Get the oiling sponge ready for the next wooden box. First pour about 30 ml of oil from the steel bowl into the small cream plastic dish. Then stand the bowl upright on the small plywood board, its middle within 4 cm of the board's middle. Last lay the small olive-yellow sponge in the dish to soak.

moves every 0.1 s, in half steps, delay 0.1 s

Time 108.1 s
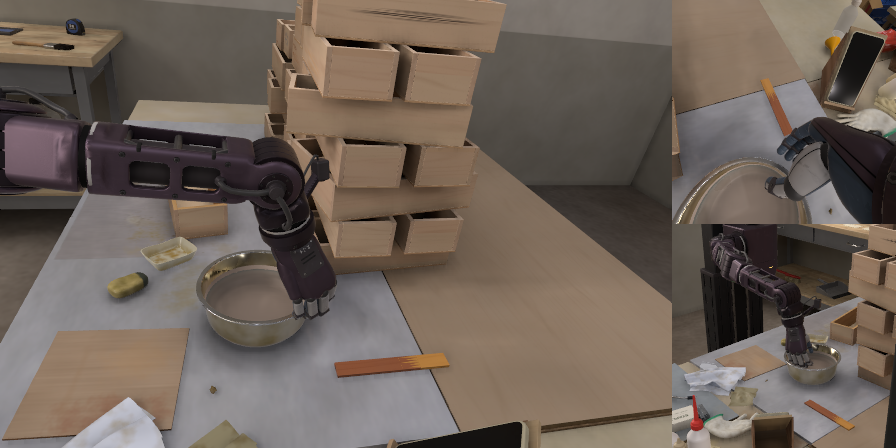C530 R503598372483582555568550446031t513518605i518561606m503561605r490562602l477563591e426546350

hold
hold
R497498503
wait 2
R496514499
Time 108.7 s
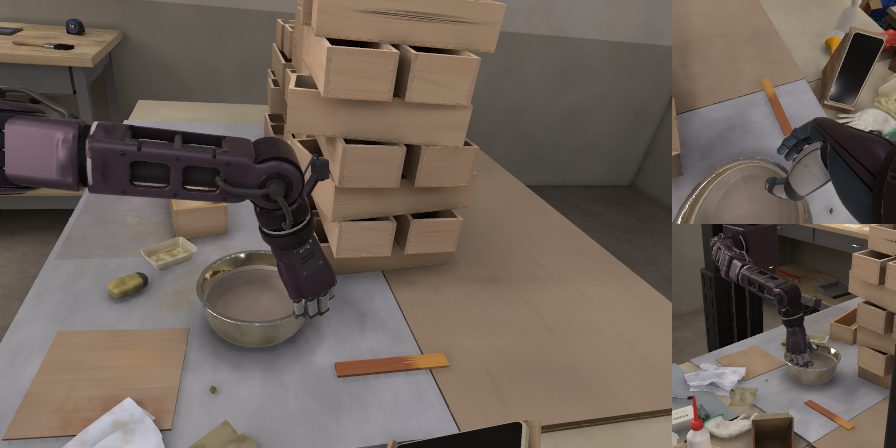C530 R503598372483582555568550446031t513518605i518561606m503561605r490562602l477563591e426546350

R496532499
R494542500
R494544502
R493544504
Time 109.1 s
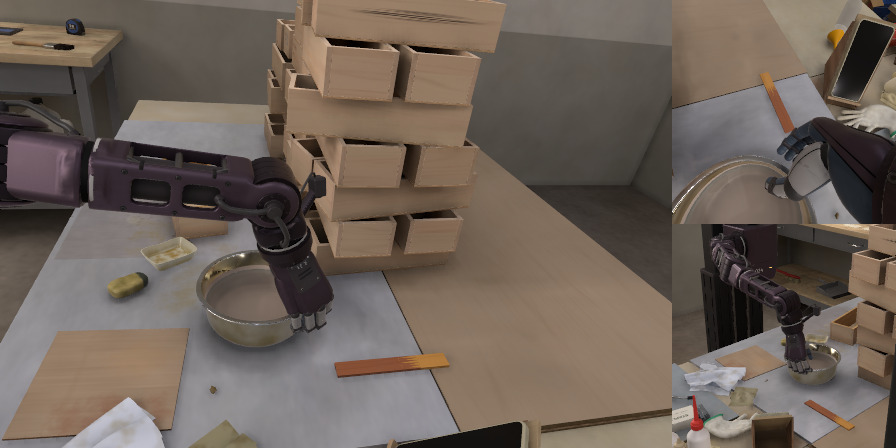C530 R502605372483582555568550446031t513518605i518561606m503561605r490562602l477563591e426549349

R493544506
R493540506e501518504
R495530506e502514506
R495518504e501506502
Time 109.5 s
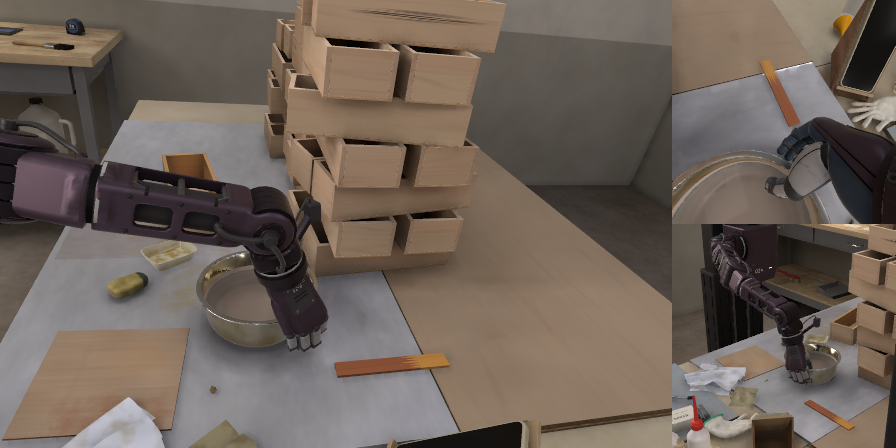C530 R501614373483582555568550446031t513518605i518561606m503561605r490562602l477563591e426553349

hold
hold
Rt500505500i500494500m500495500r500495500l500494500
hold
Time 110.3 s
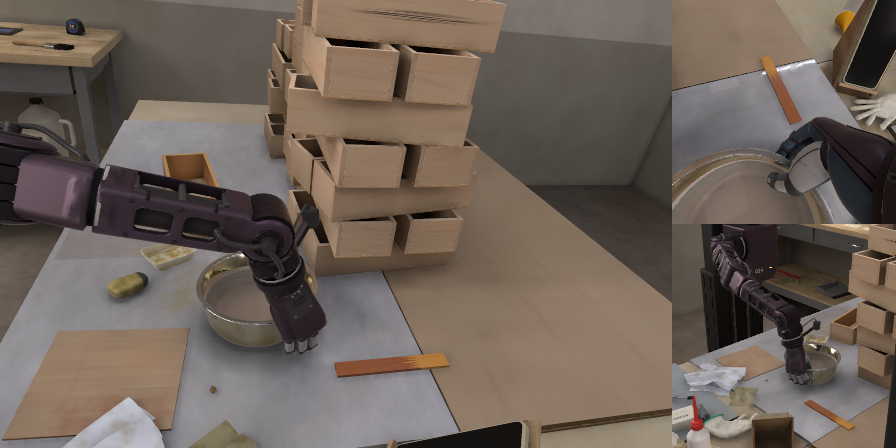C530 R501616373483582555568550446016t513524605i518552606m503553606r490554602l476555592e426554350

Rt499504500i500494500m500494500r500494500l501495500
Rt499505500i500494500m500494500r500494500l500495500
Rt500505500i500494500m500494500r500494500l500495500
Rt500501499i500497499m500499499r500492500l500493500
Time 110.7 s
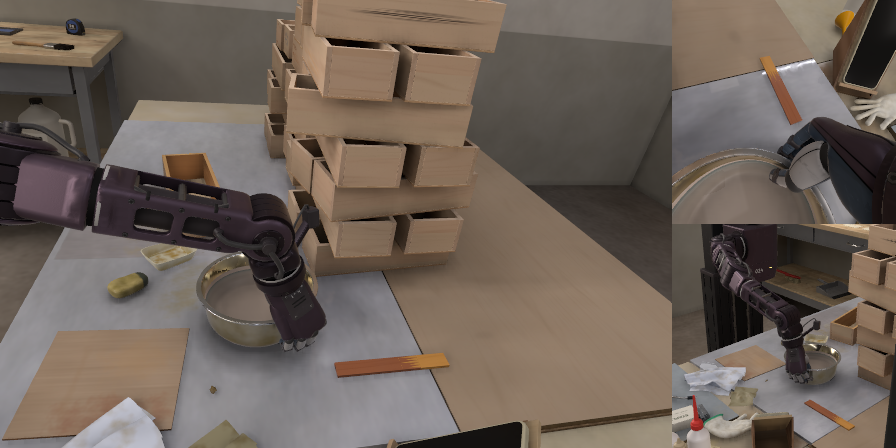C530 R501616373483582555568550446005t512528605i518545606m503546606r490547603l477549592e426554350

Rt501514495i499491496m501495497r500492500l500491500
Rt503526489i498486494m501491496
Rt504532485i498483492m501490496r501494497
Rr501493497
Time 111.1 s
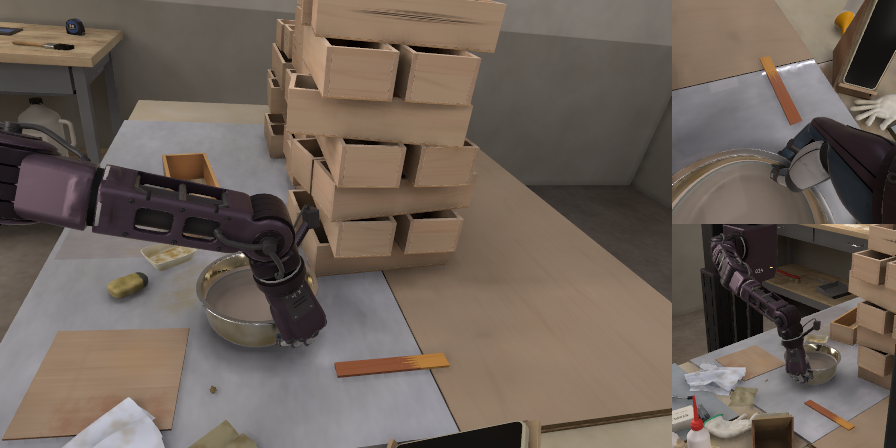C530 R501616373484582555568550446000t512530604i519540605m504544605r489541604l476540592e426554350

Ri497485492
Rt504531484m500490495
hold
hold
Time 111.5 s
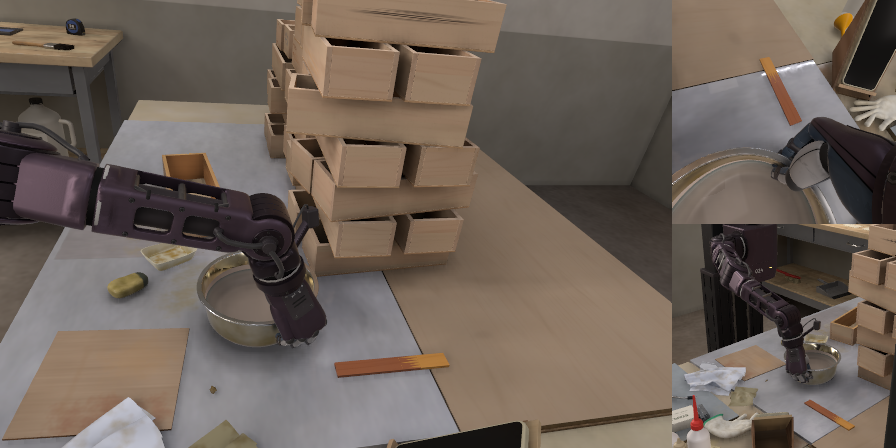C530 R501616373484583554568549446000t512531604i517541605m505544606r488541604l477539592e426554349

hold
hold
R494496502
hold
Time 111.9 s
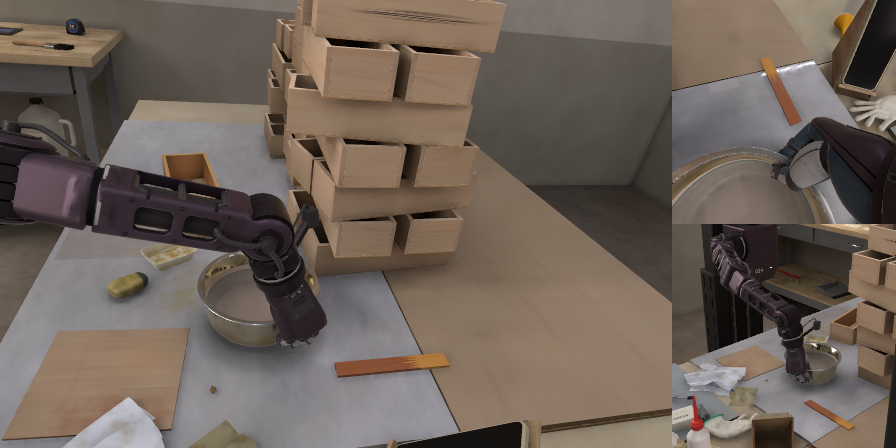C530 R501616373484583554568549446000t512531604i517541605m505544606r488541604l477539592e426553349

hold
R496492501
R496486501
R496474501
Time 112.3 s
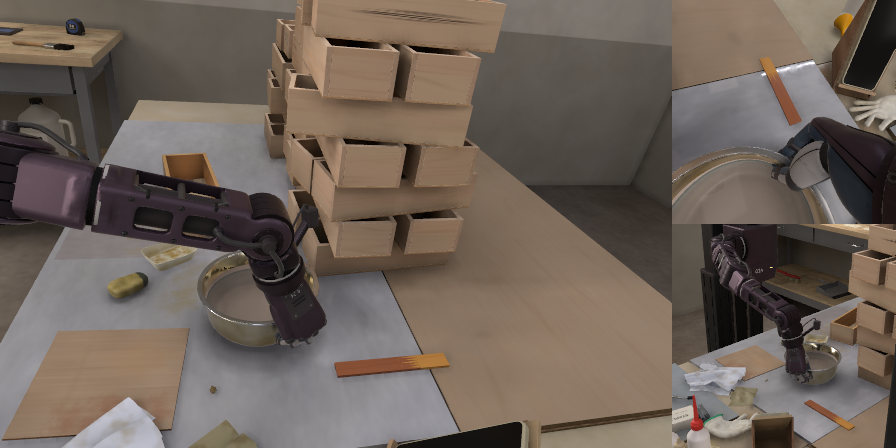C530 R501616373484583554568549446000t512531604i517541605m505545606r488541604l477539592e426553349

R494464502
R494462502
R494462500503500503500
R496468499
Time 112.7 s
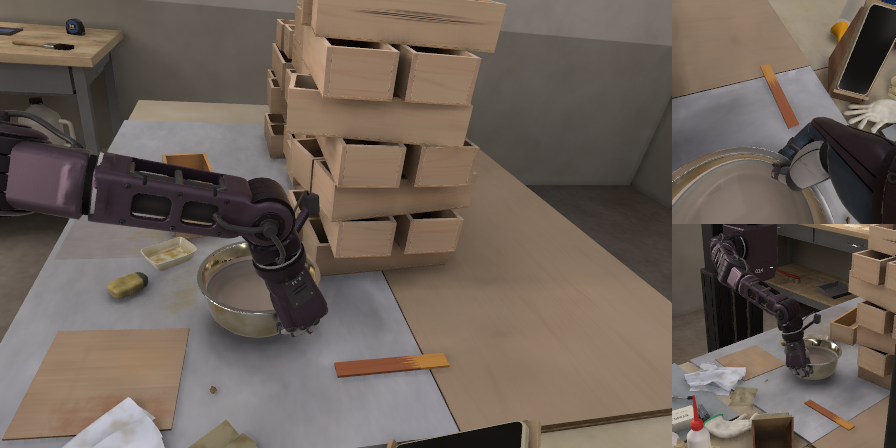C530 R501610373484583554568549446000t512531604i517541605m505545606r488541604l477539592e426550348

R496476499
R496486501503500503500
hold
hold
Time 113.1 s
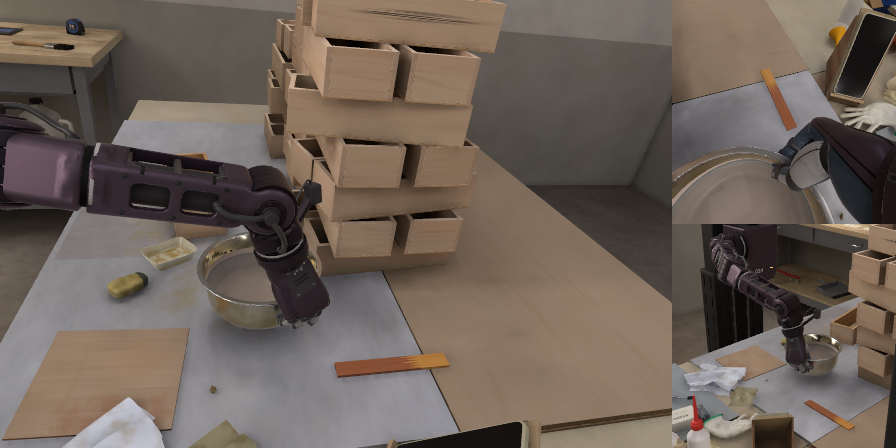C530 R501607373484582554568549446000t512531604i517541605m505545606r488541604l477539592e426548347

R494494500503500503500
hold
hold
hold
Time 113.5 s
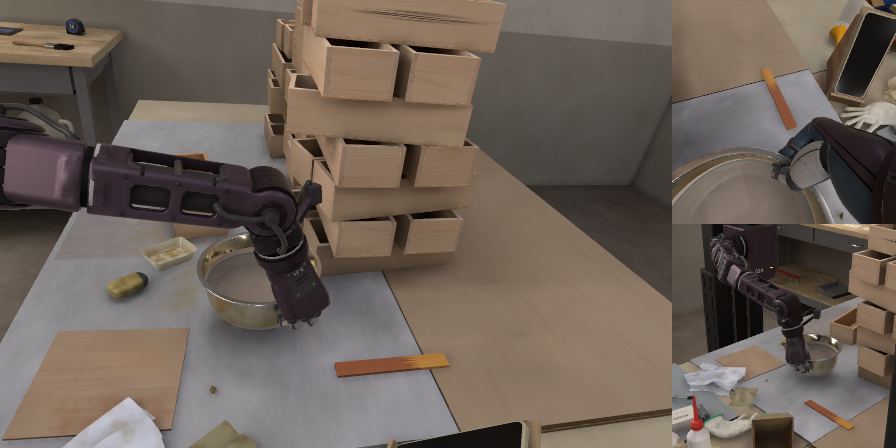C530 R501607373483582555568550446000t512531604i517541605m505545606r488541604l477539592e426549348

R494494502503502503500
R492494502
R489494505503500503500
R483494507
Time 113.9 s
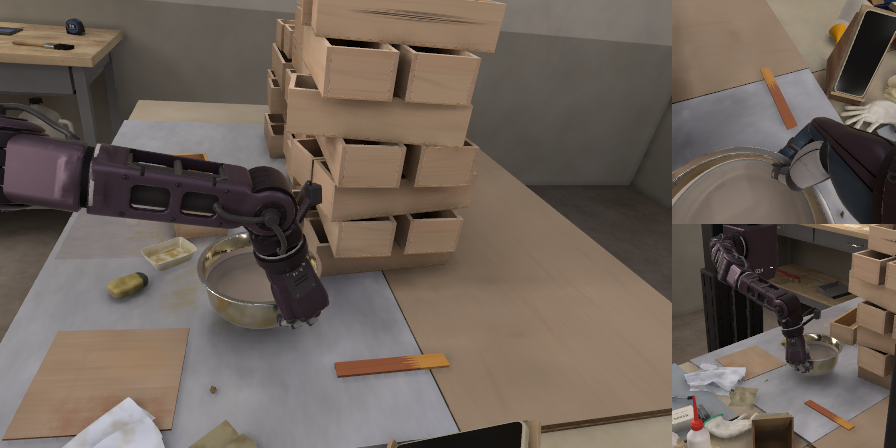C530 R501607373484582555567550446000t512531604i517542605m505545606r488541604l477539592e426549347

R474494512
R465494516
R455496524501498502500
R446496528
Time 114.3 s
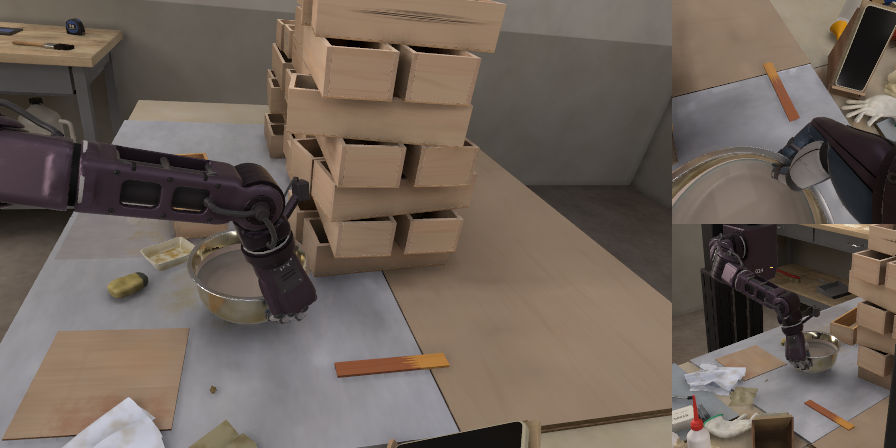C530 R496607376484582555568550446000t512531604i517542605m505545606r488541604l477539592e424546342

R440498530e485472471
R442500529e487476477
R448502528501498504500
R457506523
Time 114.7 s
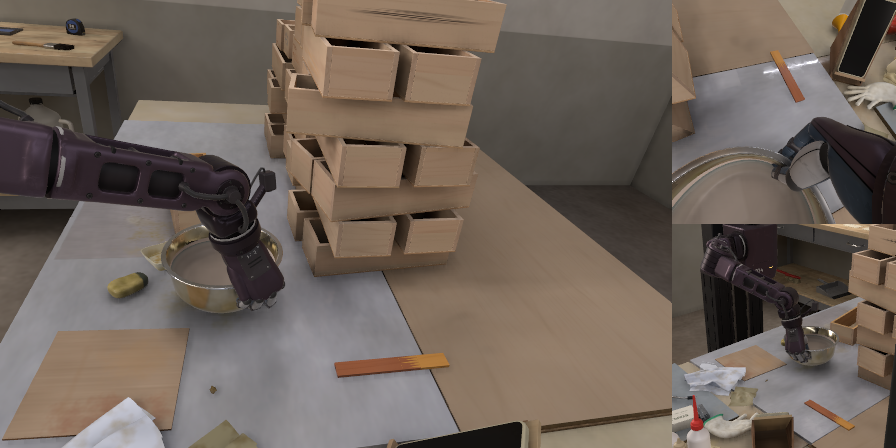C530 R485608382484582554568549446000t512531604i517542605m505545606r488541604l477539592e421540336

R468508518
R476510511e498510492
R484512509e498516492
R489512505e501520496
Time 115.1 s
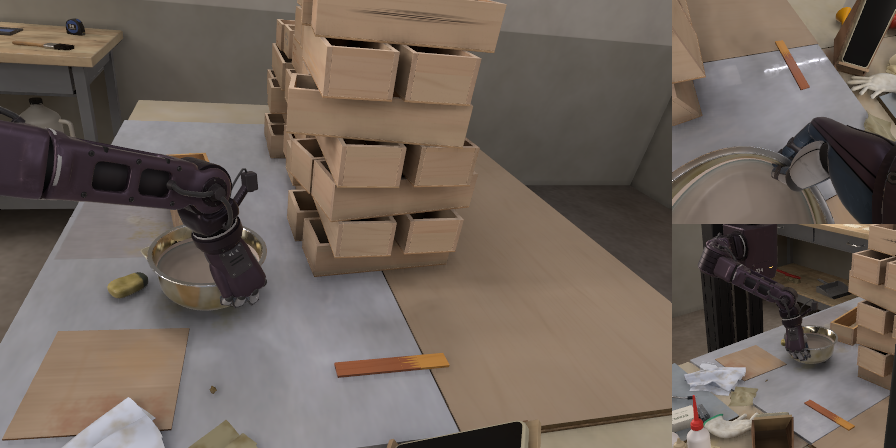C530 R479611385483583554569549446000t512531604i517542605m505545606r488541604l477539592e420540334

R493510504
R492508502
R494504502
R496500501
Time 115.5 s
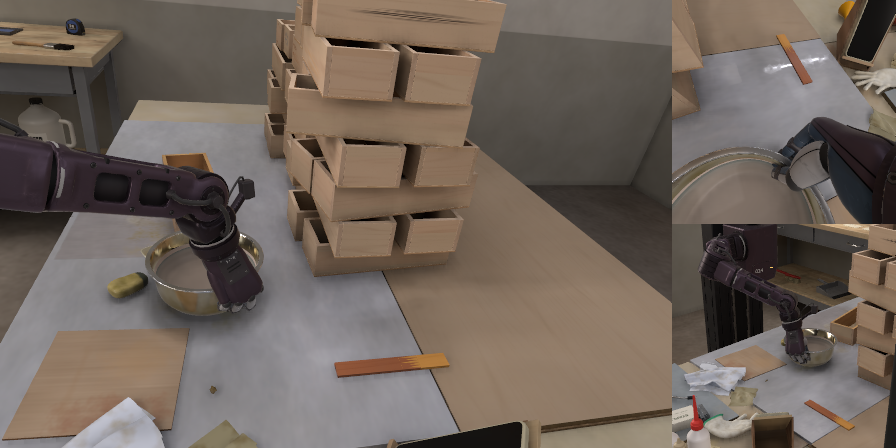C530 R478615386483583554569549447000t512531604i517542605m505545606r488541604l477539592e420543334

hold
hold
hold
R496494501502500501500t504526488i499485493m499491496
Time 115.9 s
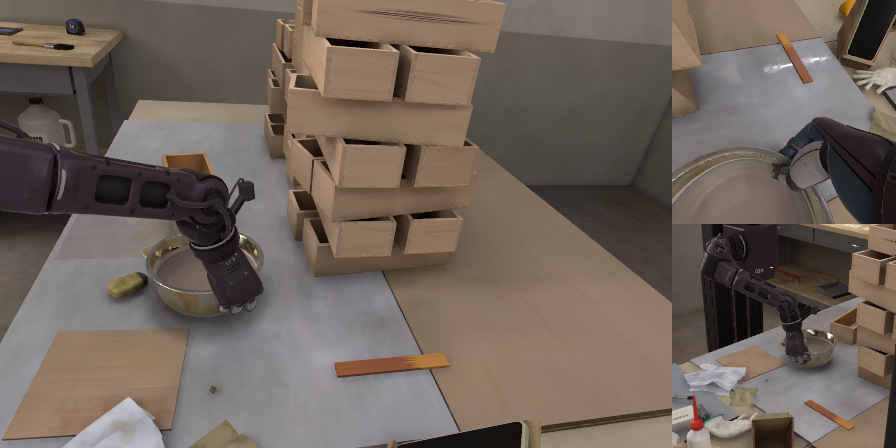C530 R478615386483583554569549446000t512531604i517542605m505545606r488541604l477539592e420543334

R496494501500500500500t504523490i499487494r502494497
R496492501499500498500t503521491i499488494m498492496
R496490501497498497500t503520492i499488495
R494488502494498493500t503519493i498489496m500493497
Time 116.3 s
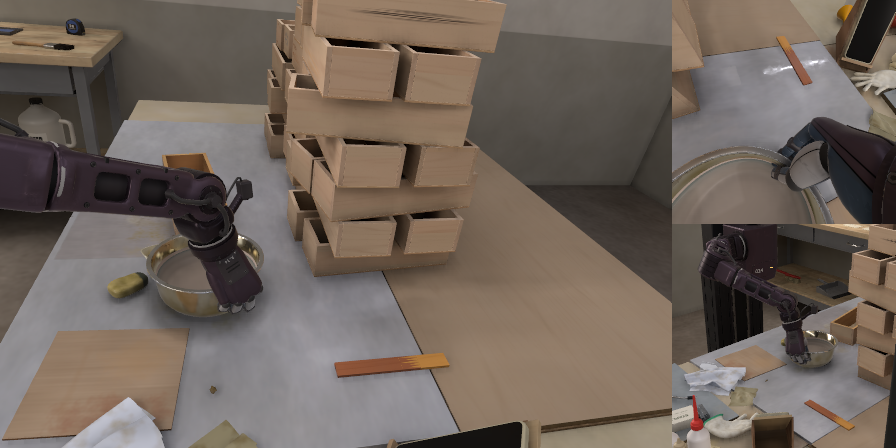C530 R478615386485584552570547446000t512531604i519542605m503545606r488541604l477539592e420543334

R493484504493498490500t503518493i497490496m501493497r502495497e499498496
R493482504490500488500t503518494e495500491
R491480505488500487500i499490496
R492478507487500485500i497491496
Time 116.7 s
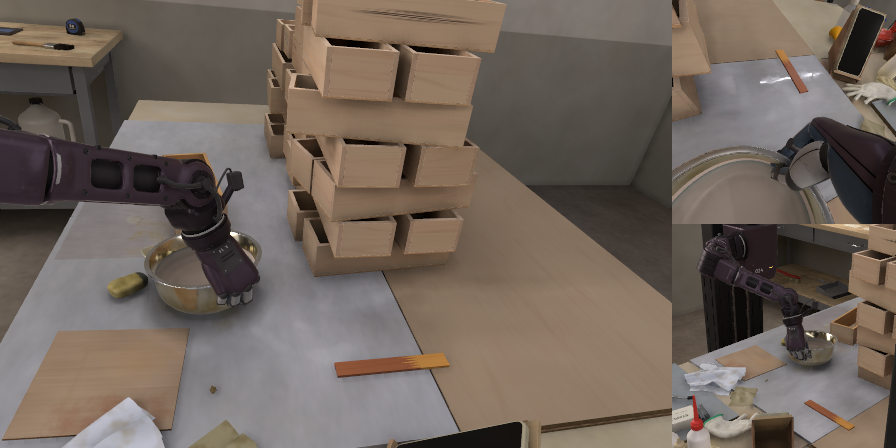C530 R477612386492588546574536443000t512531605i520541605m503544606r489540603l477539592e419541333

R490476509487500485500t502518493r501497499
R488476510487500485500
R488478510485500486500
R488480510488500489500
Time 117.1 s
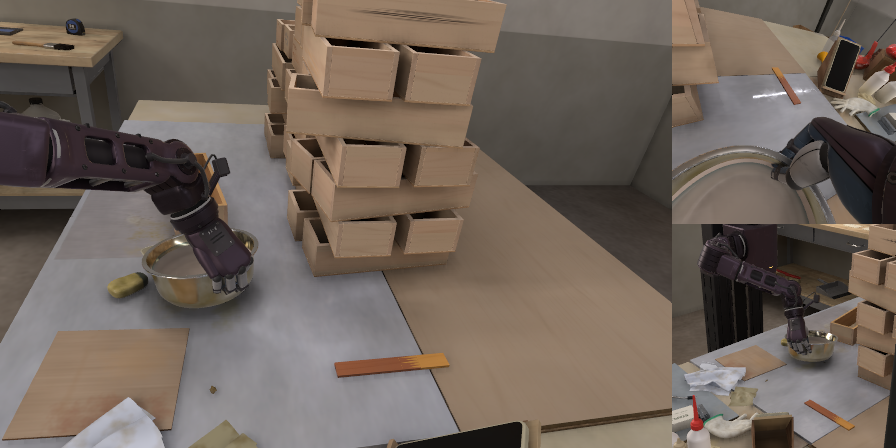C530 R476608388503593537577521440000t512531605i518541605m503543606r489540603l477539592e419538334

R488482510491500490500
R490484507491500492500t503517494i499492497
R492486507494500493500
R493490506494500495500
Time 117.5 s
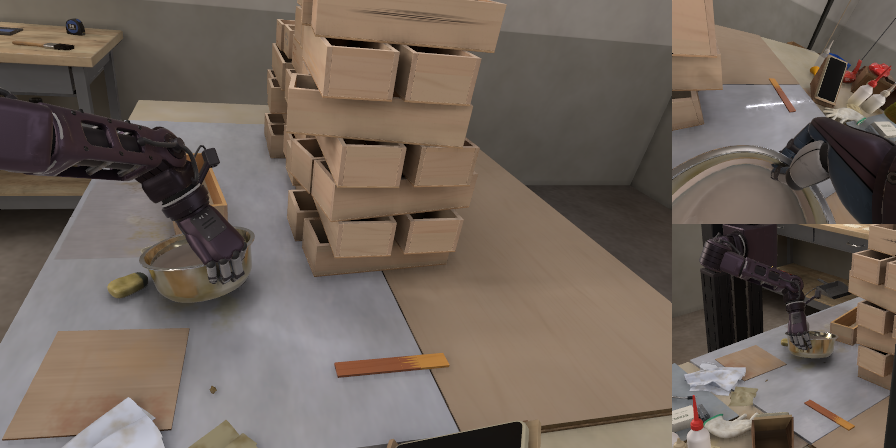C530 R475605389510595530579511439000t512530605i518541605m503543605r490540603l477539592e420536336

R495492506
R495494504498500499500
Rm501496498
hold
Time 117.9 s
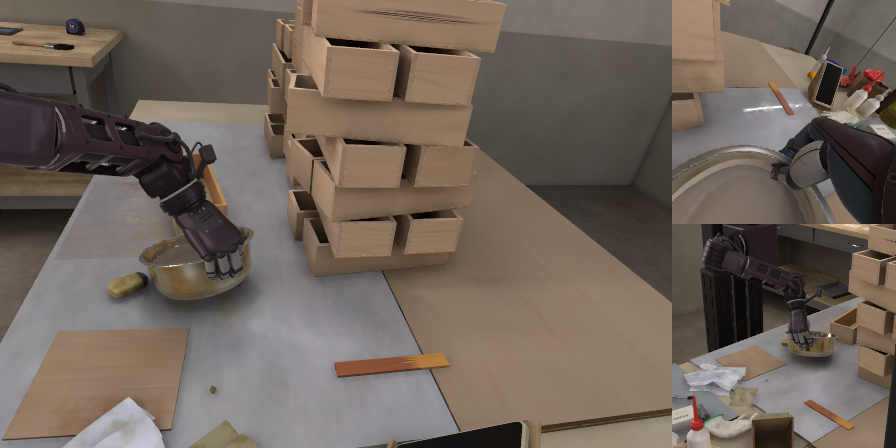C530 R474604389512595527579507439000t512531605i518541605m503543605r490540603l477539592e420535337

hold
Rt503517494m500495498
hold
hold
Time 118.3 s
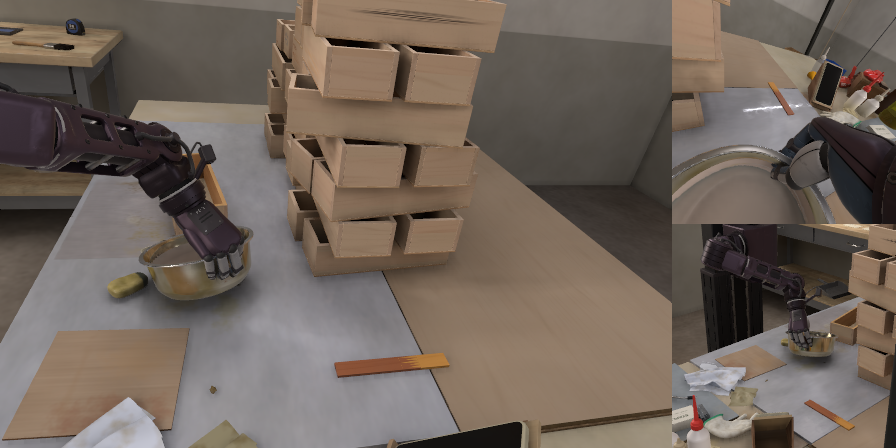C530 R474604389512595527579507439000t512531605i518541605m503543606r490540603l477539592e420535337

hold
hold
hold
hold
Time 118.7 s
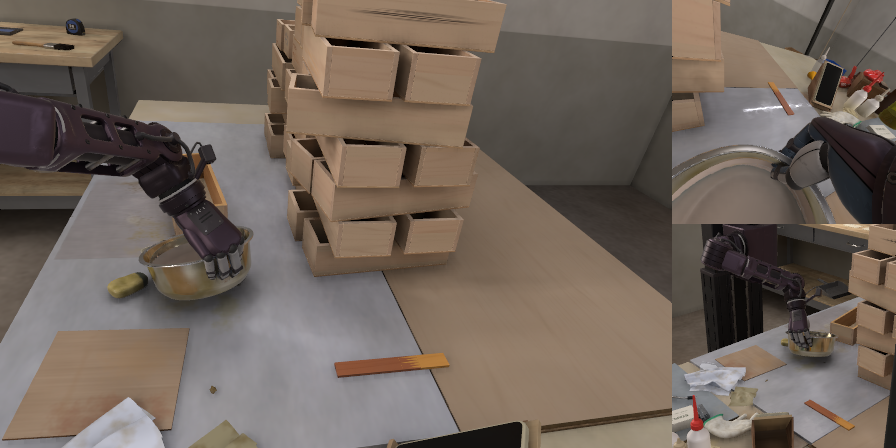C530 R474604389512595527579507439000t512531605i518541605m503543606r490540603l477539592e420535337

R497496503
R497494503498498499500
R497492503497498497500
R497492503497500497500
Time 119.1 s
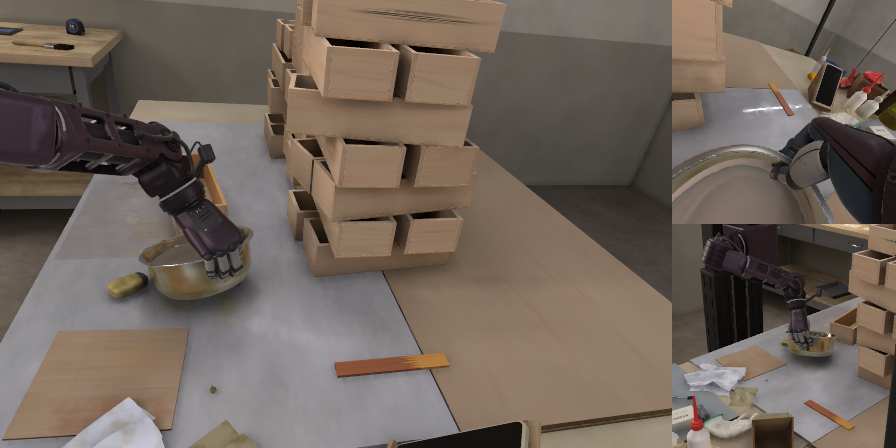C530 R474604390513596526579506440000t512531605i518541605m503543606r490540603l477539592e420535337

R495492504497500497500
R495492504497500497500
R497494503497500497500
R497494503
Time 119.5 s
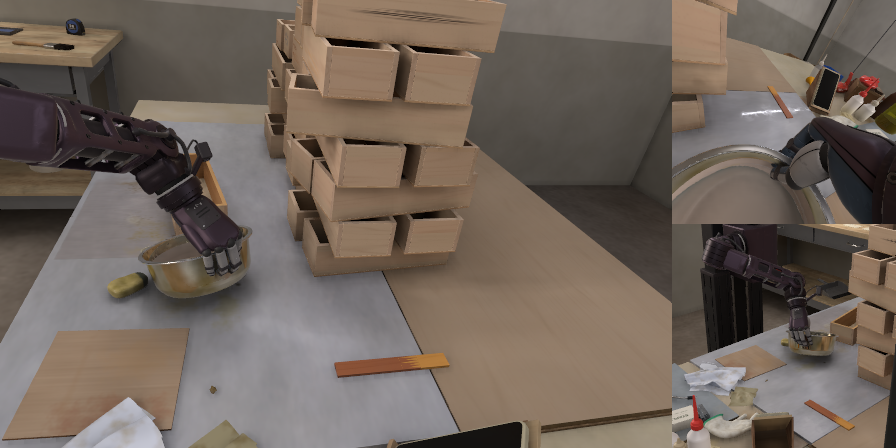C530 R474603390515596524580503439000t512530605i518541605m503543606r490540603l477539592e420534338

hold
hold
hold
hold
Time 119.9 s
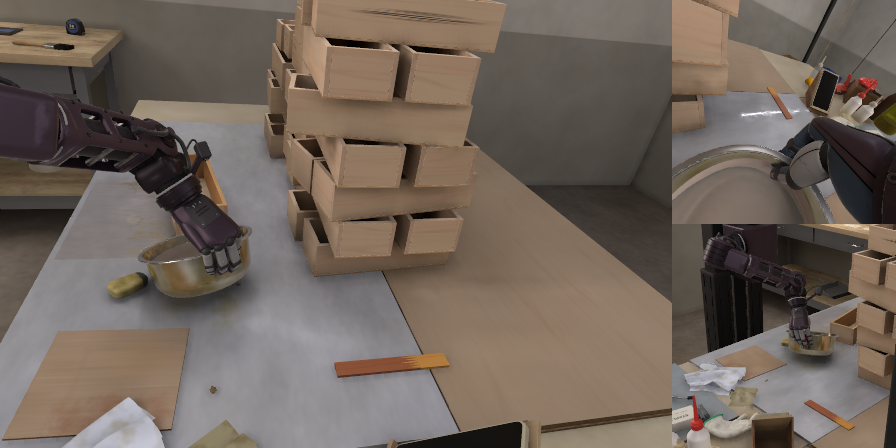C530 R473603390516596524580502439000t512530605i518541605m503543606r490540603l477539592e420534338

hold
hold
hold
hold
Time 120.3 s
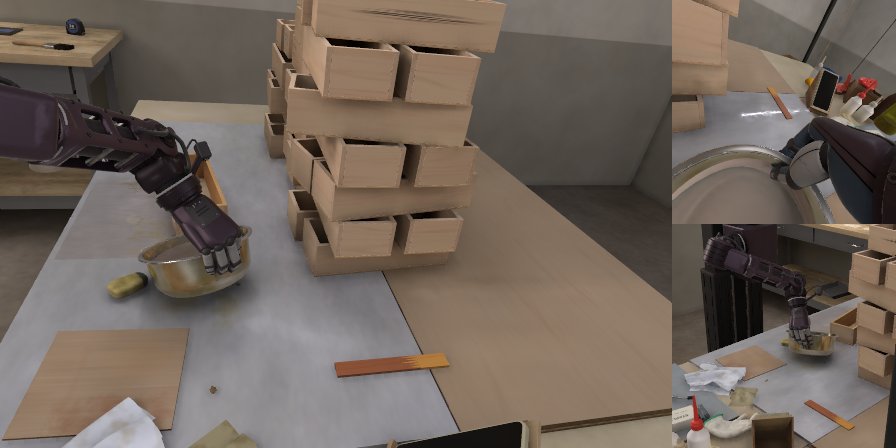C530 R473603390516596524580502439000t512530605i518541605m503543606r490540603l477539592e420534338

hold
Rt504517494r500497498
hold
hold
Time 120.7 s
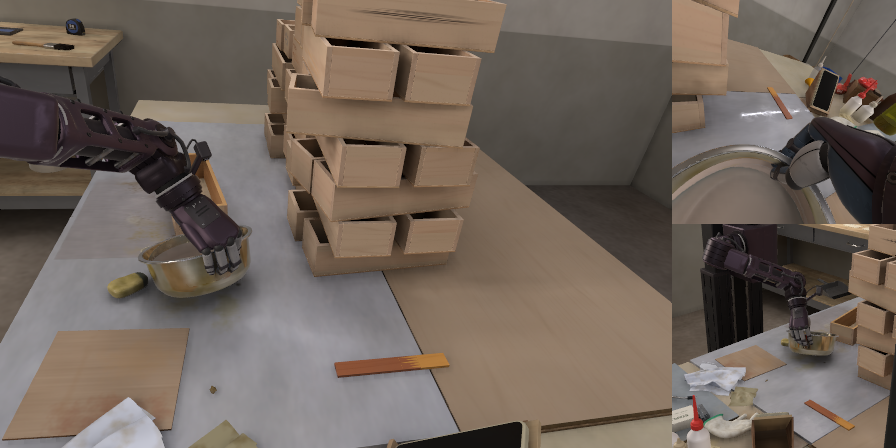C530 R473603390516596524580502439000t512530605i518541605m503543606r489539602l477539592e420534338

hold
hold
R498494501
hold
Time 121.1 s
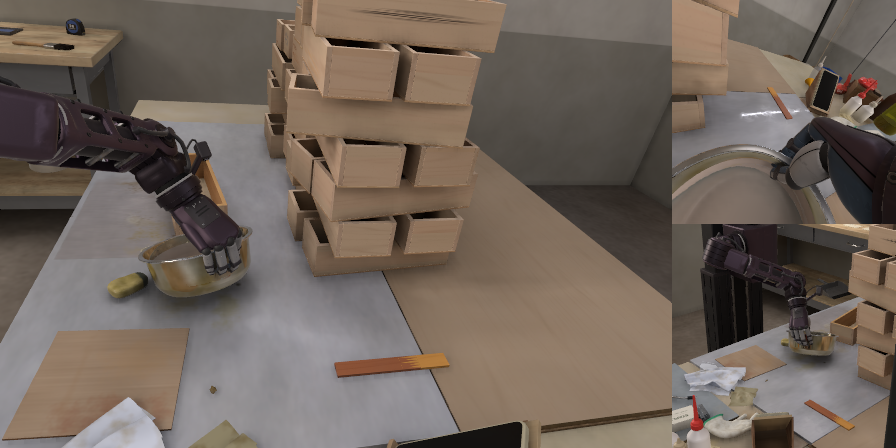C530 R473603390516596524580502439000t512530605i518541605m503543606r489539602l477539592e420534338

hold
hold
hold
hold
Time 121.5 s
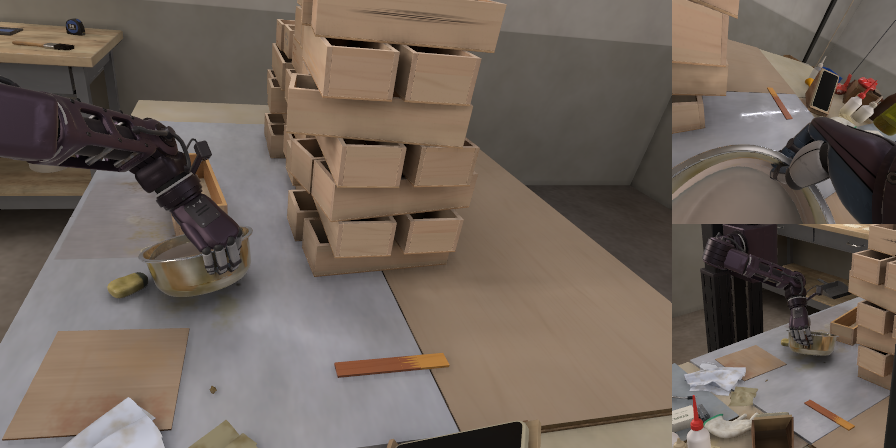C530 R474603390516596524580502439000t513530605i518541605m503543606r489539602l477539592e420534338

R496496501
hold
R498496501500500500500
hold
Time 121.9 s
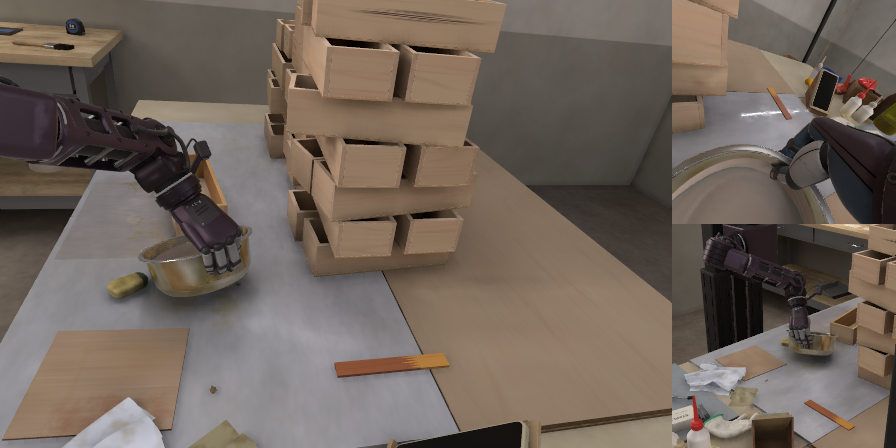C530 R473602390516596523580502439000t513530605i518541605m503543606r489539602l477539592e420534338

hold
hold
hold
R498498501
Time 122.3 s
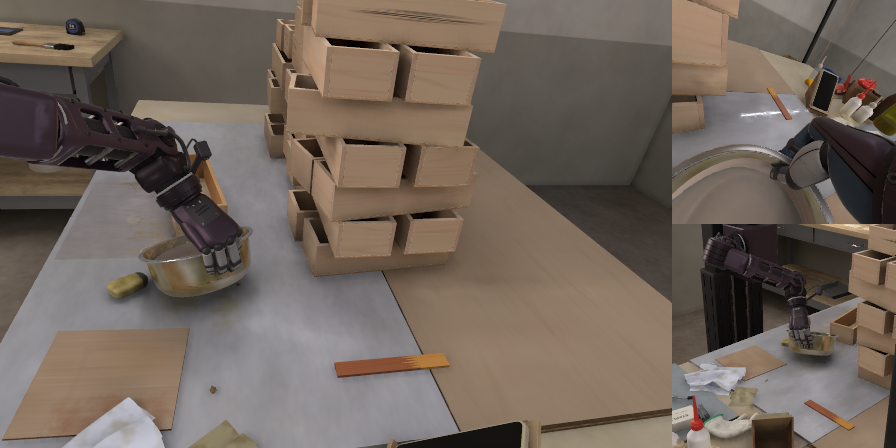C530 R474603390516596523580501439000t513530605i518541605m503543606r489539602l477539592e420534338

hold
hold
hold
hold
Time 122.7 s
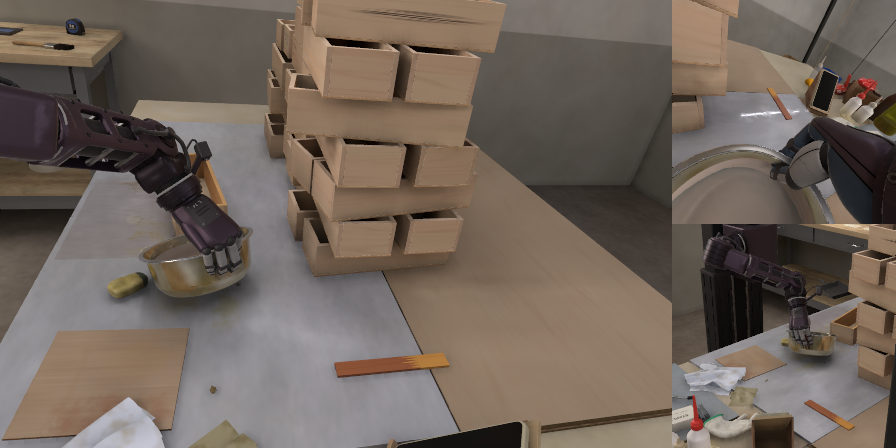C530 R474603390516596523580501439000t513530605i518541605m503543606r489539602l477539592e420534338

hold
hold
hold
hold
